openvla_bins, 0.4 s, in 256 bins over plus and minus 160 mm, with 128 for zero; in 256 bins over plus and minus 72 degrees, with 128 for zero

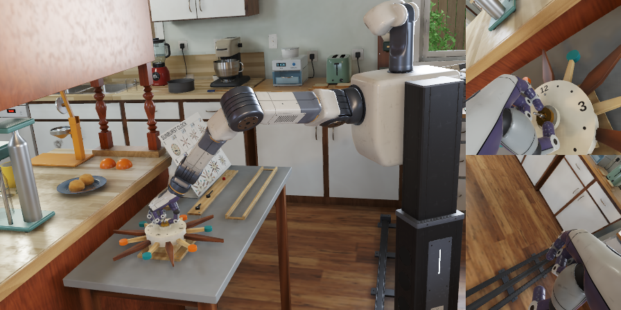R 672 -128 2146, 7 95 30, -28 -27 92, 27, tips 16 18 107, 16 76 107, 6 44 74, -10 41 66, -22 39 60. L -222 232 1674, 7 95 30, 99 -4 -13, 11, tips 21 -29 107, 17 -65 108, 6 -45 63, -10 -43 55, -22 -42 51. Base. Camera 1593, -8 -95 -30

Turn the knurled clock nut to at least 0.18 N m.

128 128 128 128 128 128 70 128 128 128 128 128 128 128 128 128 128 128 128 128 128 128 128 128 128 129 134 130 0 127 128 128 128 128 128 128 128 128 128 128 128 128 128 128 128 128 128
